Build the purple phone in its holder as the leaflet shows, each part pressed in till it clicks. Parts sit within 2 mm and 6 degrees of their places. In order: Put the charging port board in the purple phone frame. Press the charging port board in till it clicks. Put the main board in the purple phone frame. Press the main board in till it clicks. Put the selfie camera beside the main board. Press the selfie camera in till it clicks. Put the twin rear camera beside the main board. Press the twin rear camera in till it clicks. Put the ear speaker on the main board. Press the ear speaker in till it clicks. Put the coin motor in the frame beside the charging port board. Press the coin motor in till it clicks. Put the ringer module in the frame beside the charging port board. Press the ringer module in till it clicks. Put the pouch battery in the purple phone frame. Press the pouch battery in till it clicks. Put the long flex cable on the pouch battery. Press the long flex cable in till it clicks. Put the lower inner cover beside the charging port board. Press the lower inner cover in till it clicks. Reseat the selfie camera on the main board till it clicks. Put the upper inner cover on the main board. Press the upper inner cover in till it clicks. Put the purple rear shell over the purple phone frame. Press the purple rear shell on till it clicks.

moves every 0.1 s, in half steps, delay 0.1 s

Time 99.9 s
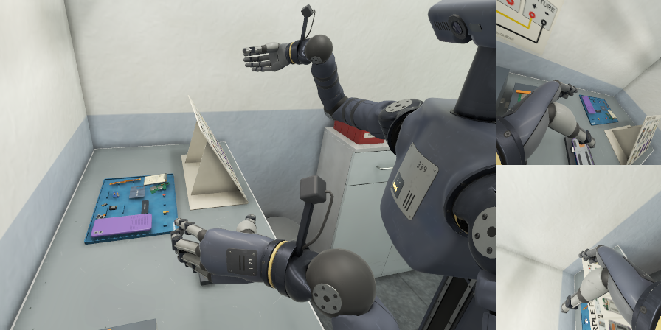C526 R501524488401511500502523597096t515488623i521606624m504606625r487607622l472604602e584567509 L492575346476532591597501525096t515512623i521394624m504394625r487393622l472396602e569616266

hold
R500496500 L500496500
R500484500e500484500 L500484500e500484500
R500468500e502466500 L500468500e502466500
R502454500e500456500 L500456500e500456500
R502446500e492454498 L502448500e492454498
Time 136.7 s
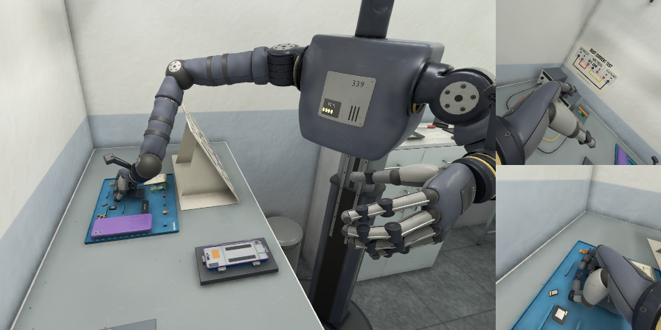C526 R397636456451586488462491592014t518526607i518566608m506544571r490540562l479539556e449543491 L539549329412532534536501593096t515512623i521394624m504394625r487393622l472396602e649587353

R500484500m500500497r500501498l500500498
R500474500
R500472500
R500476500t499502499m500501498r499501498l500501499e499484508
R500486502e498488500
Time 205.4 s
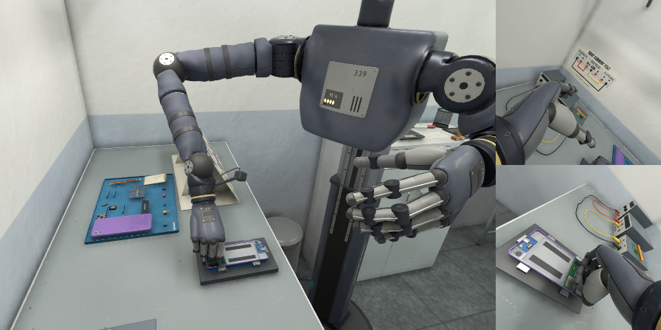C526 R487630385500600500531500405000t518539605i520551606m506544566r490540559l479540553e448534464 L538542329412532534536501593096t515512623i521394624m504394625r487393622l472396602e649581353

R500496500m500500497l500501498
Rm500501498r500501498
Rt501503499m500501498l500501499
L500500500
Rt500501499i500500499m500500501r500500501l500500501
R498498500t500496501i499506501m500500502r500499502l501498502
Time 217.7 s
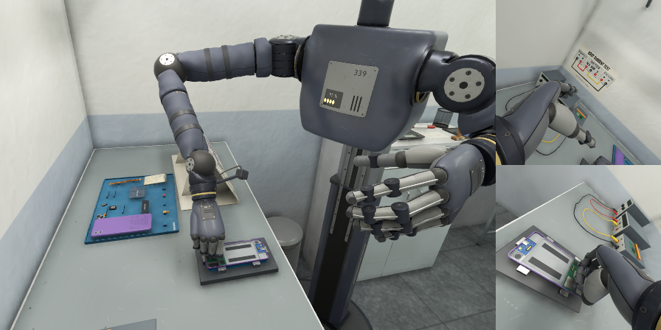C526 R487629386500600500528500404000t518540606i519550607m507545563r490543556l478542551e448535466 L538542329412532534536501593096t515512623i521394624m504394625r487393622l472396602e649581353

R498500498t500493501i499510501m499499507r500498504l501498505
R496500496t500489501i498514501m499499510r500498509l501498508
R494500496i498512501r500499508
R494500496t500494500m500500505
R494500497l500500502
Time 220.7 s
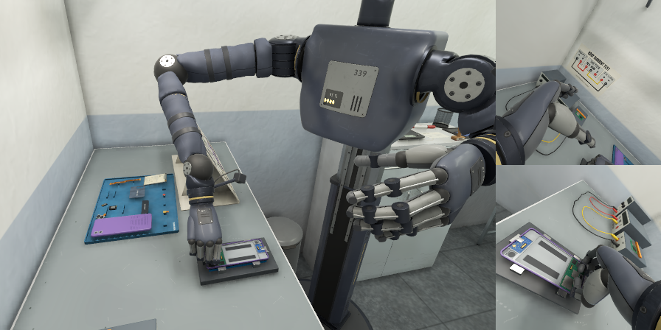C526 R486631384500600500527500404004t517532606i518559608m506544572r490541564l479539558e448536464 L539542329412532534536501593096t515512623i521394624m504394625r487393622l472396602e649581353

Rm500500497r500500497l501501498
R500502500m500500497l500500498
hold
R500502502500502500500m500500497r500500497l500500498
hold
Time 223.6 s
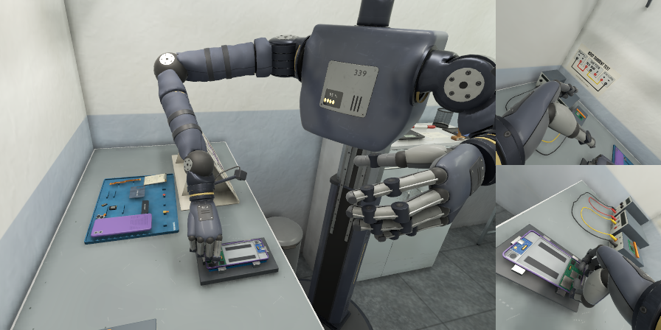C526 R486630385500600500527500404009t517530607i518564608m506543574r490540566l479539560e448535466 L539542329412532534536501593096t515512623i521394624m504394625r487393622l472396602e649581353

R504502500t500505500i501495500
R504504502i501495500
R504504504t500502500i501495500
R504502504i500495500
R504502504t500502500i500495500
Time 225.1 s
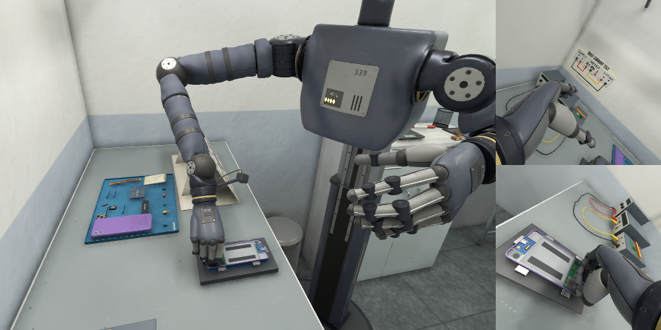C526 R487632385500600499526499404000t517539605i520550605m506543573r490540565l479539559e448539466 L539542330412532534536501593096t515512623i521394624m504394625r487393622l472396602e649581353

Rm500500497r500500497
R501528508m500500497r500500497l501500498
hold
Rm500500497r500500497l500500498
R501522506t500504500m500500497l500500498
R500488504502502500500t500501500i499501501m500500499r500501500l501500500
R496448498500506500500t500495502i499509502m500500504r500500503l500500503
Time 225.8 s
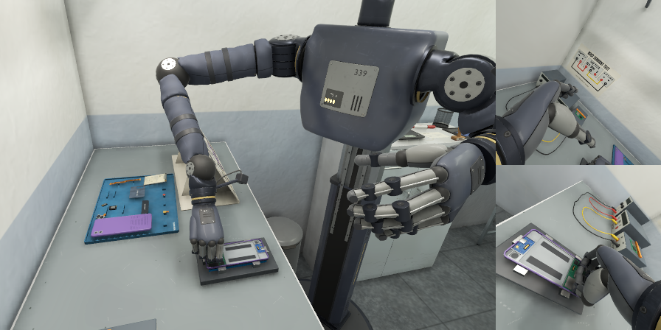C526 R487632385500600499526499403000t518539605i520550606m506543567r490540560l479539554e448538467 L539542329412532534536501593096t515512623i521394624m504394625r487393622l472396602e649581353

R485406487498510500500t500491502i498513501m500500506r500500504
R477388486500514500500t500491502i498512501r500500502l500499503
R465386481500520502500r500500502l500500502
R452392472500526500500t500498499m500500502r500500502l500500502
R437402463500534500500e502442500
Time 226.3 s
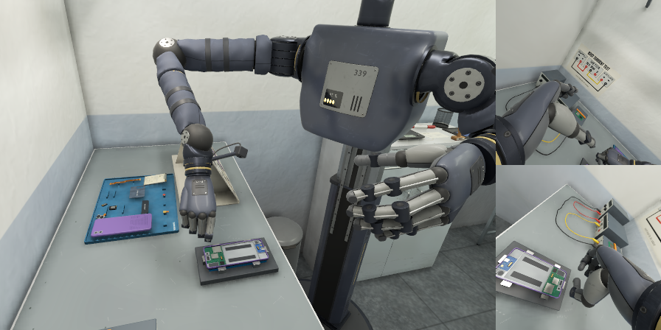C526 R479603380500600498509498400009t518530607i518564608m506543573r490540564l479539559e447521472 L539542329412532534536501593096t515512623i521394624m504394625r487393622l472396602e649581353

R425410458502540500500r500500502e503446494
R418418453502548500500e503460486
R412426450500554500500e506466474
R406438452500560500500
R400444451500566500500
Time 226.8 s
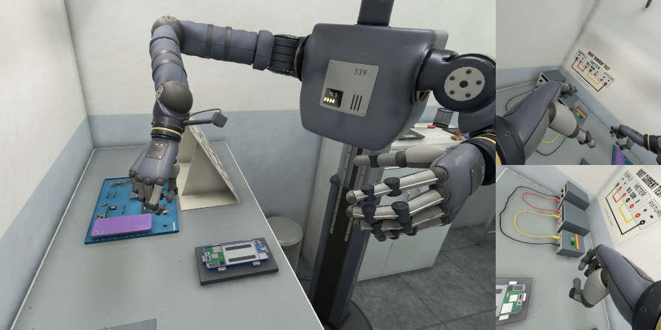C526 R459583369500600499469499405009t518530606i518564608m506543574r490540566l479539559e448510467 L539542329412532534536501593096t515512623i521394624m504394625r487393622l472396602e649581353

R395450455500570502500
R391454461502574502500
R390460473502576502500
R392468493500578502500
R411486535500578502500
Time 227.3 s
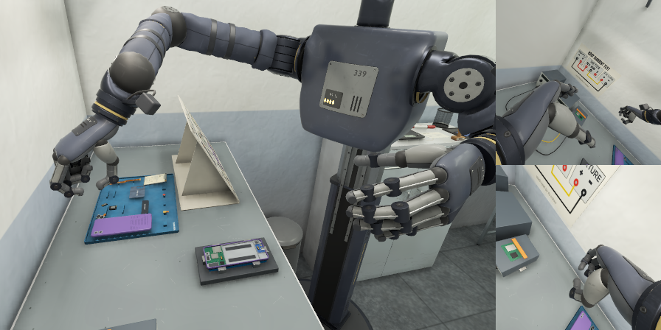C526 R429570359500600500415500447009t518530606i518564608m506543574r490540566l479539559e452507451 L539542329412532534536501593096t515512623i521394624m504394625r487393622l472396602e649581353

R439506575500576500500
R475524602500576500500e494492524
R507536611502576500500e493494530
R529542613502576500500e491506531
R541548610502576500500
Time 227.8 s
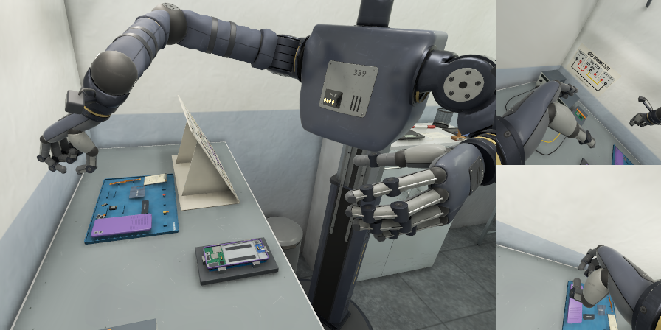C526 R421574382500600499401500517009t518530606i518564608m506543574r490540566l479539559e450506457 L538542329412532534536501593096t515512623i521394624m504394625r487393622l472396602e649581353

R547554606502572500500
R549558605502568498500
R549564603502564498500
R550568599502560498500
R550576593502554498500
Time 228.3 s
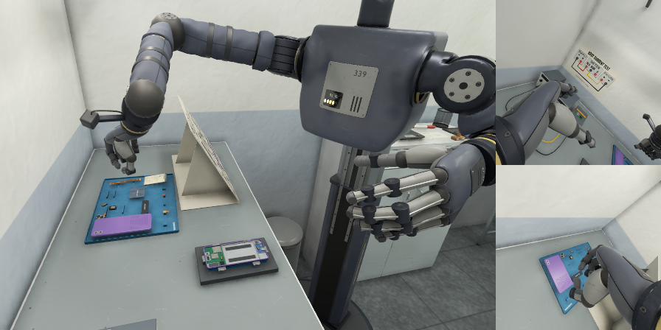C526 R433589410499600499432500573009t518530606i518564608m506543574r490540566l479539559e447514467 L539542329412532534536501593096t515512623i521394624m504394625r487393622l472396602e649581353

R551584587500548498500
R546592576500542498500
R538598568500534498500e498542518
R530606553500526498500
R523604536500520498500
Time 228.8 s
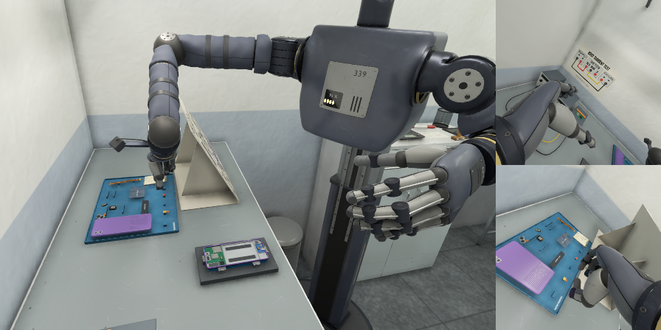C526 R445613431500600500466500594009t518530606i518564608m506543574r490540566l479539559e446527474 L539542329412532534536501593096t515512623i521394624m504394625r487393622l472396602e649581352

R512588519500512500500
R505564508500508500500
R502534504
hold
hold
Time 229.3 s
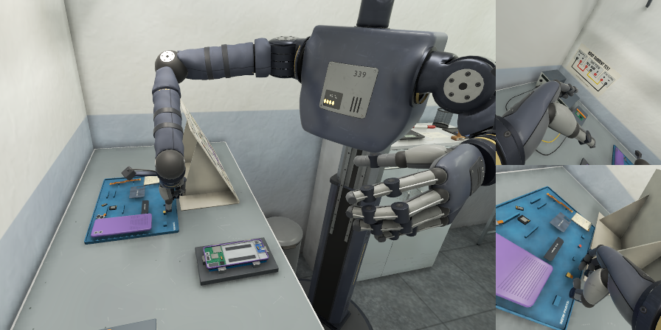C526 R447631435500600500475500597009t518530606i518564608m506543574r490540566l479539559e447535471 L538542329412532534536501593096t515512623i521394624m504394625r487393622l472396602e649581352

hold
hold
R494506497500498500500
R490514497500496500500
R488520497500496500500
R490522497500496500500
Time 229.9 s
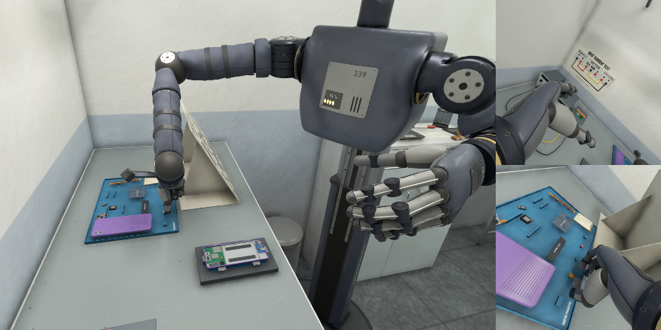C526 R446633435500600500473500596009t518530606i518564608m506543574r490540566l479539559e448536470 L539542329412532534536501593096t515512623i521394624m504394625r487393622l472396602e649581352

R494518499
R498510500
hold
hold
R500500500
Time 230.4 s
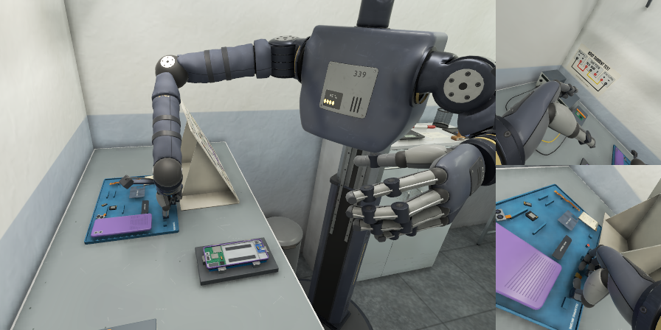C526 R445636434500600500471500596009t518530606i518564608m506543574r490540566l479539559e448537469 L539542329412532534536501593096t515512623i521394624m504394625r487393622l472396602e649581352

hold
Rt500504500i501496500
Ri501495500
hold
Rt500503500i500495500
Ri500495500
Ri500495500
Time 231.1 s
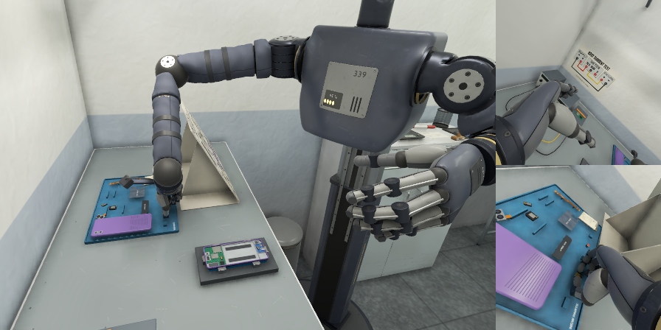C526 R445636434500600500471500596001t518534606i518558608m506543574r490540566l479539559e448537469 L539542329412532534536501593096t515512623i521394624m504394625r487393622l472396602e649581352

Rt500502500i501495500
Rt500498500i500499500
Rt500501499i500498498m500500498r500500498l500500499
Ri500498498m500500497r500500497l500500497
Rt500503499i500497499m500500497l501500497
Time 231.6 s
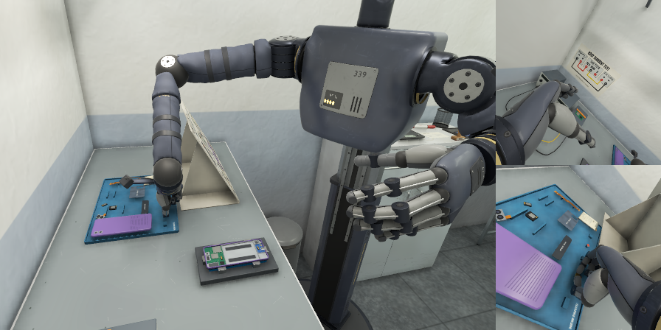C526 R445636434500600500471500596000t517534606i519555608m507543573r490540565l479539559e448537469 L539542329412532534536501593096t515512623i521394624m504394625r487393622l472396602e649581352

Rm500500497r500500497
Rm500500497r500500497l501501498
R500498500i501497498m500500497
R500494500m500500497r500501498l500501498
R500484500
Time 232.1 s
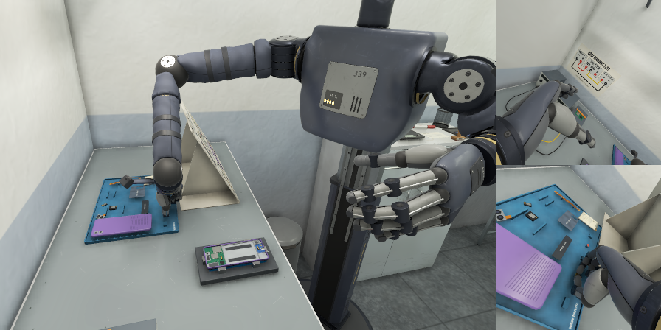C526 R445636434500600500471500596000t517534606i519555608m507543569r491540561l479540555e448537469 L539542329412532534536501593096t515512623i521394624m504394625r487393622l472396602e649581352

R500474500
R500472500m500501499r499501498l500500499
R500478500
R502488500
R500496500
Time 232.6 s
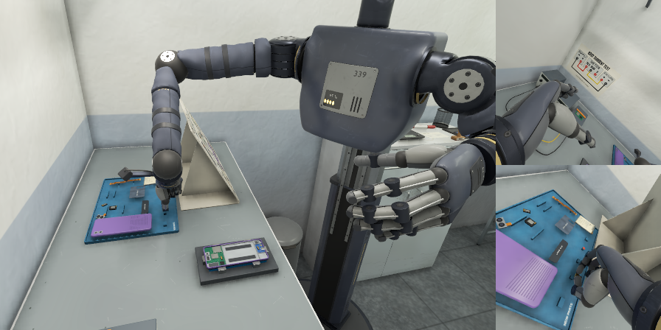C526 R445630434500600500471500596000t517534606i519555608m507544566r490542559l479540553e447534471 L539542329412532534536501593096t515512623i521394624m504394625r487393622l472396602e649581352

hold
hold
R500480496
R499458486498500504500
R502450458488496519500
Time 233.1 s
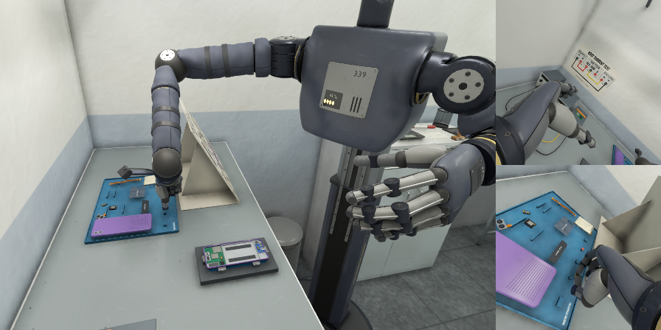C526 R445627433500600500471500596000t517534606i519555608m507544566r490542559l479540553e447532472 L538542329412532534536501593096t515512623i521394624m504394625r487393622l472396602e649581352

R504452430479494536500
R509468412468492547500
R516486405462488551500e507502442
R531498400467484537500e512512431
R545500397474482518500e519516423
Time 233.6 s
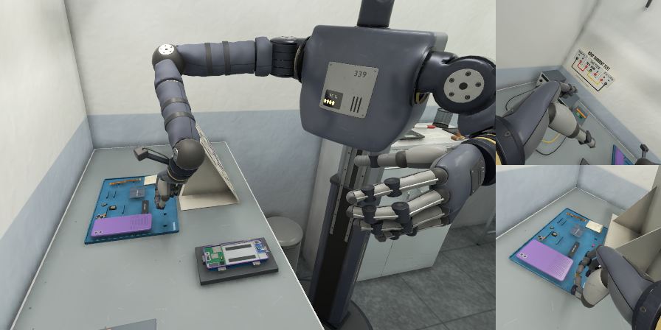C526 R446618411466590473461512591000t517534606i519555608m507544566r490542559l479540553e448531459 L539542329412532534536501593096t515512623i521394624m504394625r487393622l472396602e649581353

R564500407488484499500
R583502423505488484500
R589506443529494470500
R592508462546500460500
R590520476550500460500t501503498i500498499
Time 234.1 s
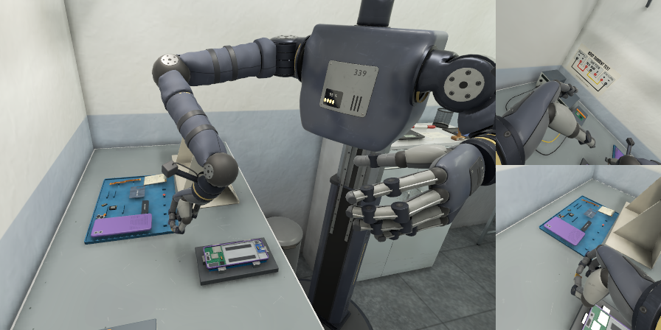C526 R467619390479595476454512588000t517534606i519555608m507544566r490542559l479540553e457535437 L539542329412532534536501593096t515512623i521394624m504394625r487393622l472396602e649581353

R584534483545498468500
R557544493528498482500
R528542498511500493500
R510526503502500498500
hold
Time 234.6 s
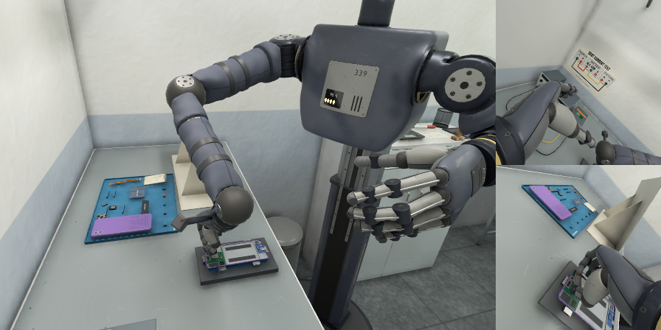C526 R483629388499600503455497589000t518535606i519555608m507544566r490542559l479540553e467544426 L539542329412532534536501593096t515512623i521394624m504394625r487393622l472396602e649581353

hold
R498500500
hold
R498506500
R496510500
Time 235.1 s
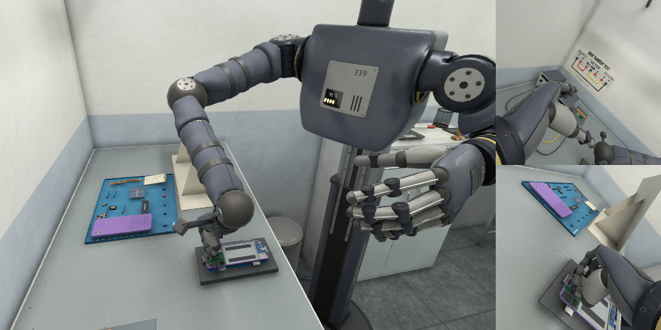C526 R483630388499600503455497589000t518535606i519555608m507544566r490542559l479540553e467545426 L539542329412532534536501593096t515512623i521394624m504394625r487393622l472396602e649581353

R498510500
R498506500
hold
R500500500
hold
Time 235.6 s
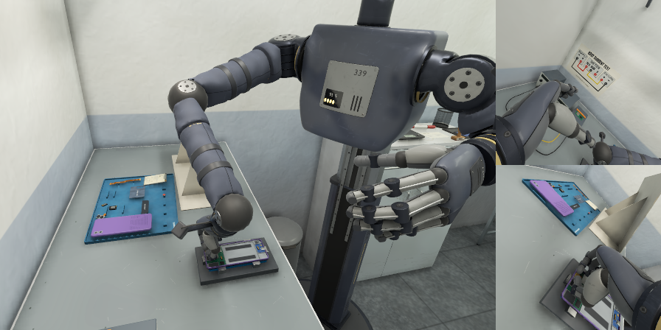C526 R483631388499600503455497589000t518535606i519555608m507544566r490542559l479540553e467546426 L539542329412532534536501593096t515512623i521394624m504394625r487393622l472396602e649581353

hold
Rt500502499i500499499
Rt501500500i500499500
Rt500498500i500502500
Rt500496501i500503500
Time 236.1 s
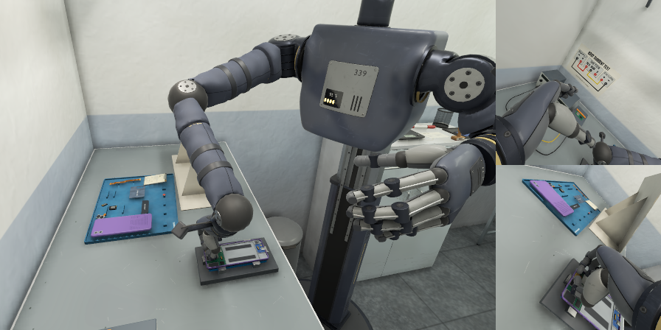C526 R483631388499600503455497589000t518534606i519555608m507544566r490542559l479540553e467546426 L539542329412532534536501593096t515512623i521394624m504394625r487393622l472396602e649581353

Rt500496500i500505500
Rt499500500i499505500m500499504r500500502l500499502
Rm500499505r500500504l500499504
Rt500502500m500500506
R500498500r500500503l501500504
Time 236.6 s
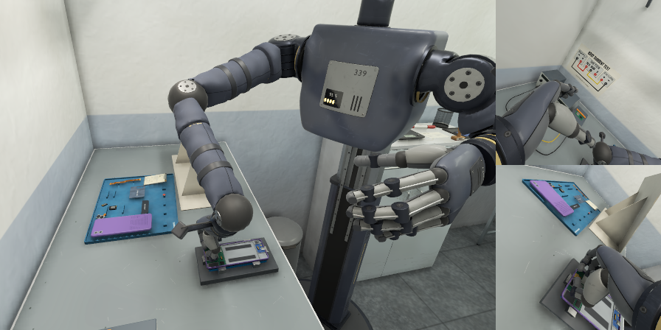C526 R483631388499600503455497589005t517533606i518561608m507543571r490541562l478539557e467546426 L539542329412532534536501593096t515512623i521394624m504394625r487393622l472396602e649581353

R502494500r500500502l500500502
R506490503m499500502r500500502
R510488503l500500501
R510492503r500499501
Rr500499501
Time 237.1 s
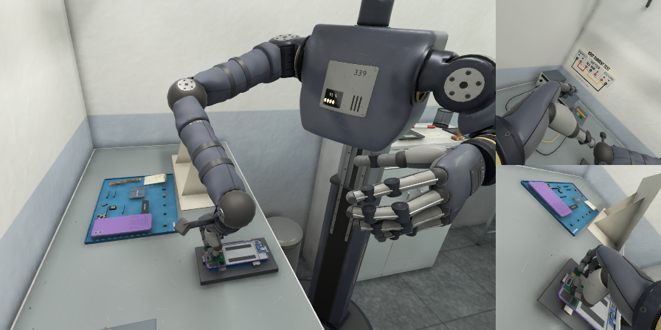C526 R484629389498600503454497589004t518533606i518562608m506544574r490541565l478539559e467545426 L539542329412532534536501593096t515512623i521394624m504394625r487393622l472396602e649581353

R502500500
R502500500r500500501
Rr500500501
R498502500t500505500i501495500
R496504498502500500500
R494506497i501495500
R492506495502500502500i501495500
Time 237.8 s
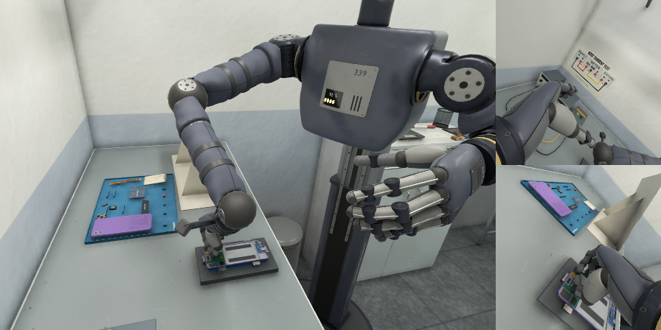C526 R484630388498600504455496589000t518537606i519557608m506544574r490540566l478539559e467545425 L539542329412532534536501593096t515512623i521394624m504394625r487393622l472396602e649581353

R494506496502500502500i500495500
R498506500t500501500i500495499
R500506502t500502500
R498504500t500504500
R500504500500504500500
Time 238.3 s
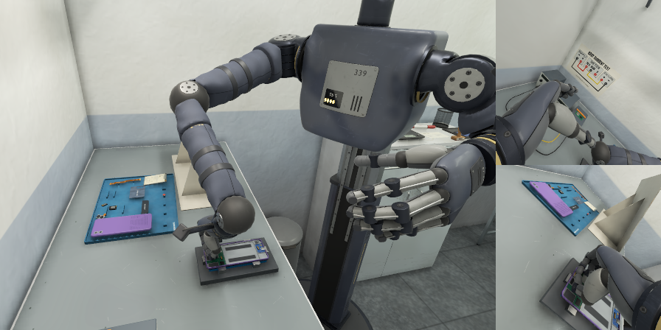C526 R483631388497600505455495589000t518540606i519552608m506543574r490540566l478539559e468546424 L539542329412532534536501593096t515512623i521394624m504394625r487393622l472396602e649581353

R500504500500512500500t500504500
R500504500500516500500t500501499i500497499r500500499
R500504500500518500500t500503498i501495498m500500497r500500497l501500498
R498506502500514500500
R500508502500508498500i501495498m500500497r500500497l501501497
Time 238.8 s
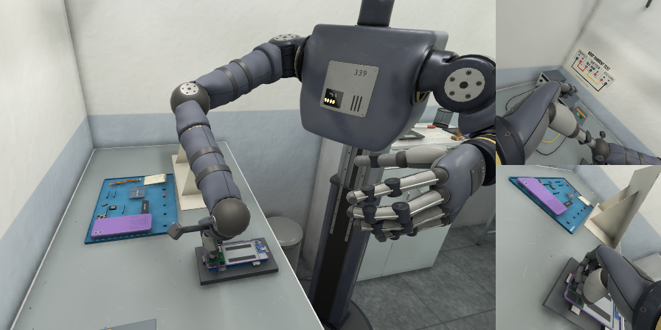C526 R483631388498600505466495594000t517540606i519551607m506543572r490540564l479539558e468547425 L539542329412532534536501593096t515512623i521394624m504394625r487393622l472396602e649581353

R500510500m500500497r500500497
R500514500m500500497l501500498
R500516500m500500497r500500497l500500498
R500518500m500500497l500500498
Rm500500497r500501497l500500498
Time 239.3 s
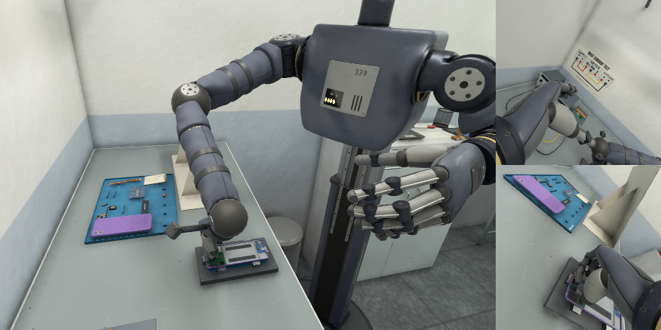C526 R483631388498600505467495594000t517540605i520552606m506544567r490540560l479540554e469547425 L539542330412532534536501593096t515512623i521394624m504394625r487393622l472396602e649581353

R498518502m500500497r500501497l500501498
Rm500500497l500501498
Rr500501498l500501498
Rm500501498
R500518500l500501499
R500520500r499501499
R500522500
R498524500
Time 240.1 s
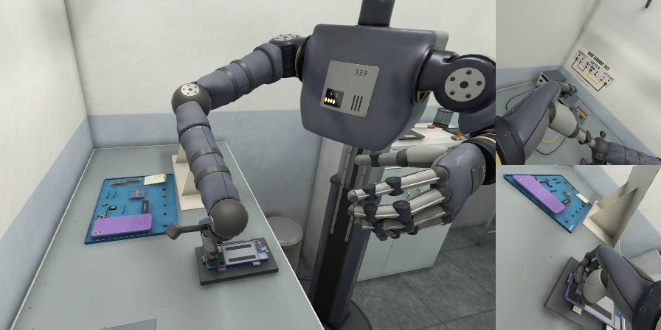C526 R483632388498600504467495594000t517540604i520552606m506545563r490542556l478542551e469548424 L539542330412532534536501593096t515512623i521394624m504394625r487393622l472396602e649581353

R498526502
Rr500501500
R498526502
Rt500500502i499499502m500499511r500498510l501497509
Rt500501503
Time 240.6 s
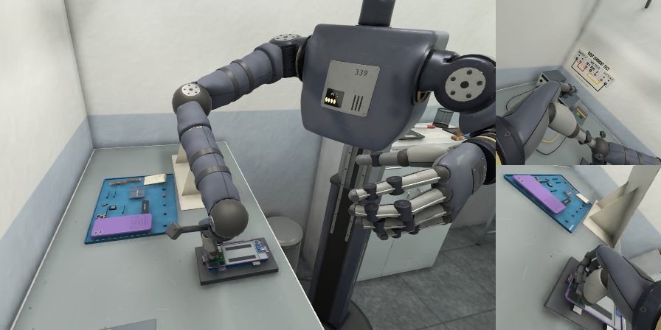C526 R483632388498600504467495594000t517540604i520552605m506545563r490543556l478542551e469548425 L539542330412532534536501593096t515512623i521394624m504394625r487393622l472396602e649581353

hold
hold
R500528502
hold
R498530502t500497502i499502502
R498532502502500498500t501499501i500499501m500500499r500500499l500500498
